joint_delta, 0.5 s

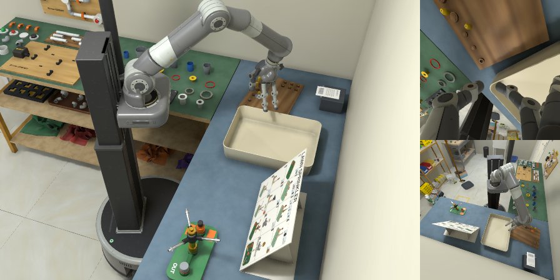R joints -6 45 17 88 -23 76 59, 559 208 152, -31 7 -95, 48 -85 -22, 24, tips 0 -25 176, 30 125 157, 0 22 178, -30 123 159. Torso joints 828. Base. Camera 337 -1371 1413, 0 70 -71, 100 -1 0

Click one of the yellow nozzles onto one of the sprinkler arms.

R354688412214546659829501t500500500i500500500m500500500r500504496 B500500500
